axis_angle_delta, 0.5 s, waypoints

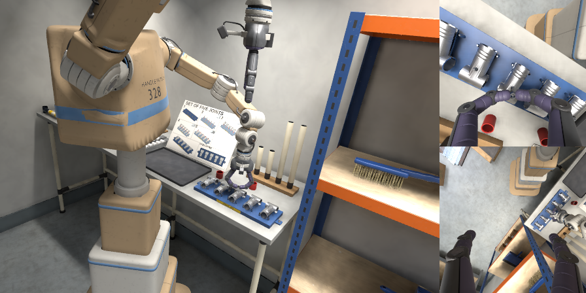R 364 -189 541, 0 0 -100, 0 100 0, 126, tips 0 -74 146, 0 74 147. L 404 138 65, 0 0 -100, -100 2 0, 5, tips 0 12 130, 0 -10 130. Base. Camera 324 -867 670, -2 92 -39, 99 6 10

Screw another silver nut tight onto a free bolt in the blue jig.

right position: 0.0 0.0 0.0
left position: 0.0 0.1 -1.2; gripper: 0.0; thumb: 0.0 -0.4 -0.2; index: 0.0 0.8 -0.4
base: 0.0 0.0 0.0
